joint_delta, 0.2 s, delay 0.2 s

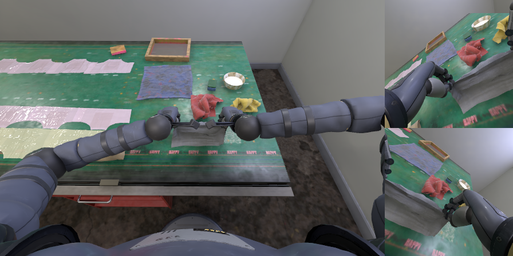R joints 84 43 -116 121 18 -66 107, 514 -126 968, 18 9 -98, 98 -1 18, 0, tips 15 43 122, 25 51 125, 5 54 124, -10 43 56, -22 42 51. L joints 45 33 -71 117 10 -83 76, 512 69 968, 17 -7 -98, -98 -2 -17, 0, tips 16 -49 121, 24 -54 124, 5 -51 123, -10 -43 56, -22 -42 51. Torso joints 800. Base. Head 0 55. Camera 122 0 1500, 57 0 -82, 0 -100 0

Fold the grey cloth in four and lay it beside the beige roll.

R509504510507501491496500t502514494i497491496m500493497r500500500l500500500 L507500505508490495497500t501491496i498506497m500504498r500500500l500500500 B500500500
